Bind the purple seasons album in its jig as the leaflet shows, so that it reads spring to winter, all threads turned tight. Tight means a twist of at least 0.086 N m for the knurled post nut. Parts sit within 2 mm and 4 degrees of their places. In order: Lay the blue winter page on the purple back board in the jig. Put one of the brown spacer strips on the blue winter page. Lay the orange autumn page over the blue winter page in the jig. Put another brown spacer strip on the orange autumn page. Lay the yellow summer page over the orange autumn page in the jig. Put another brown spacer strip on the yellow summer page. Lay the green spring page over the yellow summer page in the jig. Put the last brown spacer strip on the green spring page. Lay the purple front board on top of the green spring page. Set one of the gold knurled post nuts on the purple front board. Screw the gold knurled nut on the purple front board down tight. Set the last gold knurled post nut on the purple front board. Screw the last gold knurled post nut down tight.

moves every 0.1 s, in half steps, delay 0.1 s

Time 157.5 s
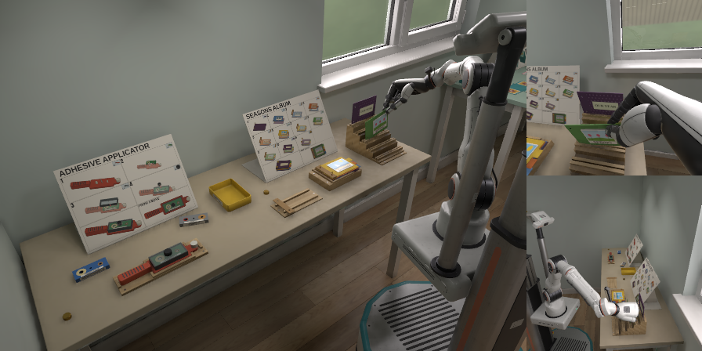C533 R633682662446582479453492588000t523556676i526573679m509564589r486560580l469559572e667611549

R507460506517496465500t502531487i504469485
R502464500518498467500t503535484i505465482
R490466491520498468500t505538482i507462480
R476472480520500468500
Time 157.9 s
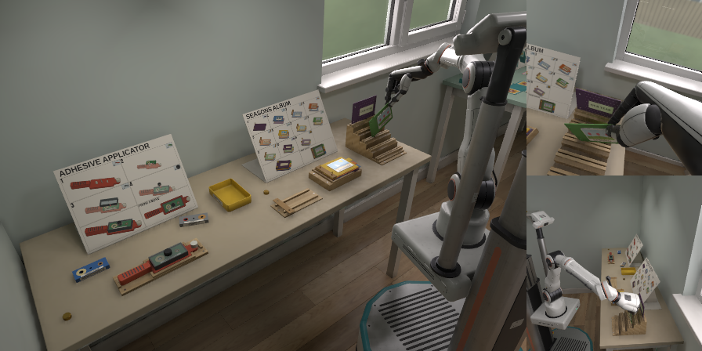C533 R634675664469594489449493586000t521556676i524573678m509564589r486561579l469559572e663607541

R462478468522500470500
R452482462522500470500
R446488458522500468500
R446494458522500468500
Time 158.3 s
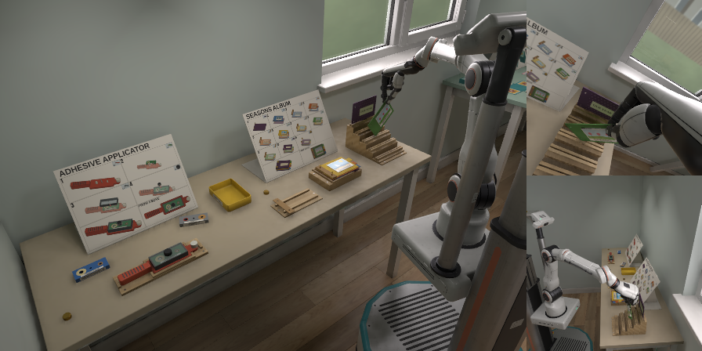C533 R627671659491600504448492585000t522556676i524573678m509564589r486561579l469559572e659603525

R447498456522500468500
R450502459522500470500
R450508461520500470500
R453512464519500472500
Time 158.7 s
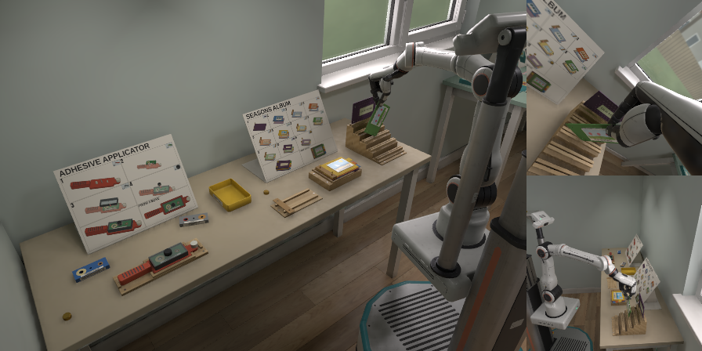C533 R617671651515597521446490584000t522556676i524573678m509564589r486561579l469559572e659602513

R457516467519500474500
R458518467517500473500
R458522467517500473500
R460526470519500474500
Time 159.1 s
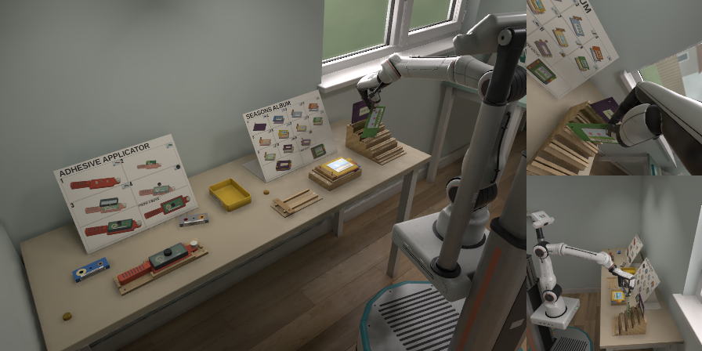C533 R607674644534588534444489582000t522556676i524573678m509564589r486561579l469559572e661602510

R465526473516500475500
R469526476514500477500
R479518485510500484500
R493508494
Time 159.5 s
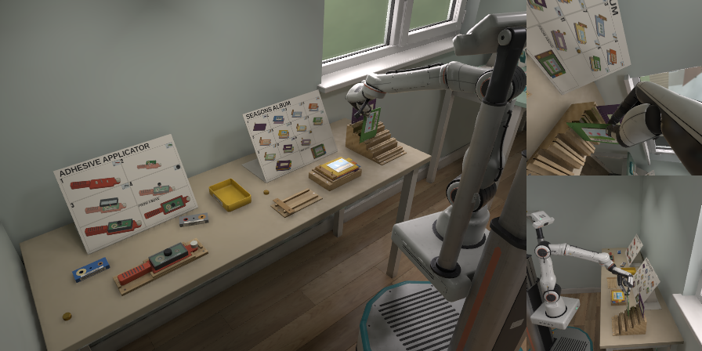C533 R600679639548575545442489581000t522556676i524573678m509564589r486561579l469559572e658602512

R502500499500500498500
hold
hold
R502500500
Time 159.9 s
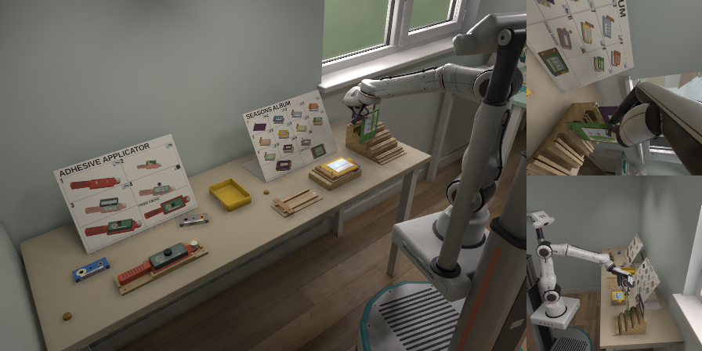C533 R600679639550574546442489581000t522556676i524573678m509564589r486561579l469559572e658602513

hold
Rt504526490i505475489
Rt501506498i501494498
Rt500499500i500501500
Rt500499500i500501500
Rt500499500i500501500
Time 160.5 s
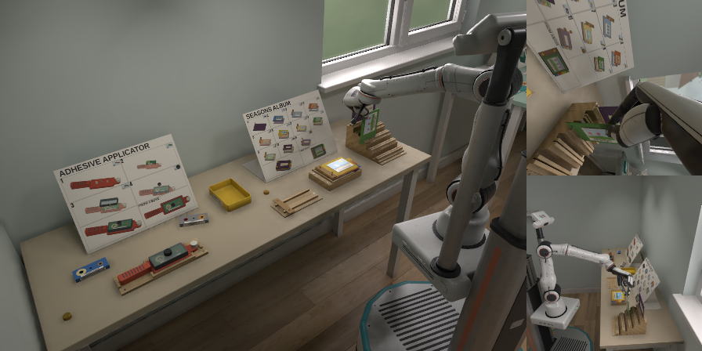C533 R600680639550574546442489581000t521554676i523575679m509564589r486561579l469559572e658602513

Rt500498500i500502500
Rt500493500i499508499m500500503r500499502l500499502
Rt500491500i498512499m500496506r500495505l501496504
Rt500494500i499509500m500500508r500497508l501497507
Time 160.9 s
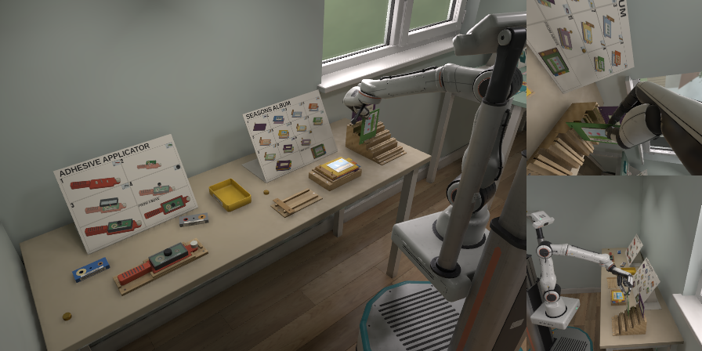C533 R600680639550574546442489581000t521550676i523579678m509564590r486560581l469559573e658602513

Rt500499500i499504500m500497508r500499505l501499504
R504498501497498503500t500502500m499500510r500500503l501500503
R511496505494498509500i500499500r500500503l500500502
R519494509488498516500l500500502
